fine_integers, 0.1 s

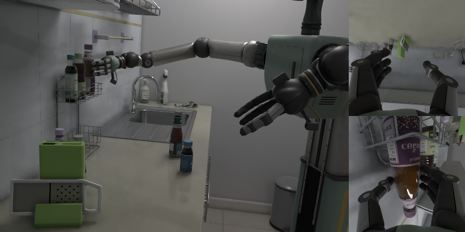R 801 -438 358, 82 55 -14, -55 83 1, 58, tips 0 -39 145, 23 37 146, 0 37 147, -23 36 147. L 450 380 323, 70 -32 -64, 41 91 0, 72, tips 0 46 145, 23 -45 147, 0 -44 147, -23 -44 147. Base. Camera 797 1054 502, -25 -94 -22, -97 24 6
80082,-43812,35846,-4963,16608,4395,5797,0,-3856,14473,2303,3691,14635,0,3711,14682,-2303,3637,14661,45001,37951,32297,4824,22260,-2224,7209,0,4611,14485,2303,-4463,14666,0,-4368,14669,-2303,-4374,14678,0,0,0

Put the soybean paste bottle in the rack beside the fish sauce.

80142,-43632,35928,-4967,16606,4403,3582,0,-3456,14473,2303,3391,14635,0,3411,14682,-2303,3437,14661,44977,37950,32307,4827,22262,-2220,7258,0,4598,14484,2303,-4498,14620,0,-4399,14670,-2303,-4451,14676,-4,-4,2
